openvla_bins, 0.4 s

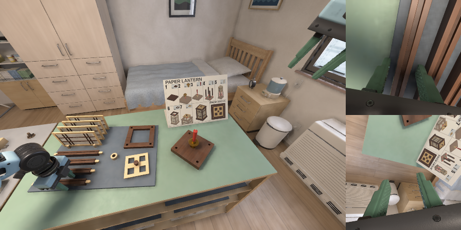R 317 -113 301, 0 49 87, -73 -60 34, 44. L -453 289 548, 1 75 67, -4 -66 75, 43. Base. Camera 607, 0 -75 -66

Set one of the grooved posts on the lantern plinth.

128 128 128 128 128 128 102 128 128 128 128 128 128 2 128 128 128
